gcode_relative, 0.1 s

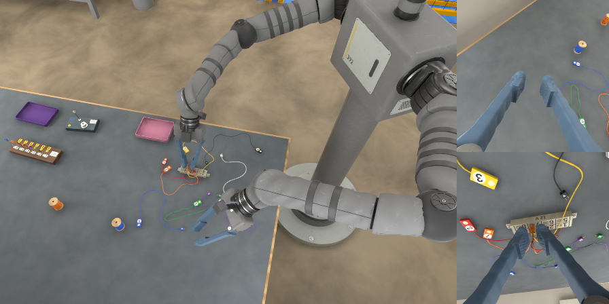R 699 4 41, 23 37 -90, -85 53 0, 13. L 732 318 187, 77 0 -64, 0 -100 0, 24. Camera 730 610 1016, -16 -52 -84, -95 31 -2

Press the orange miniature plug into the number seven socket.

T1 G91 G1 X0.3 Y0.5 Z-0.3
